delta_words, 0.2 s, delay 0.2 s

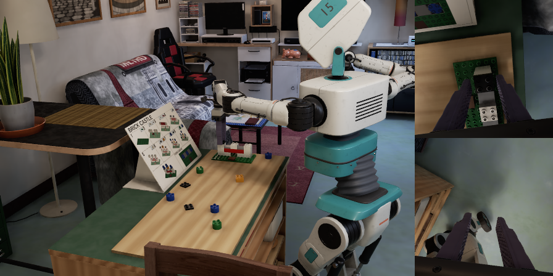R 620 609 2039, 0 100 0, 100 0 1, 44. L 36 713 1994, 0 100 0, 33 0 94, 44. Base. Camera 803, -1 33 94, 100 4 0

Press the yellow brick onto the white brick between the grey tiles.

R right 0 L right 2 up 12 near 9 tipaway 0 B500500500
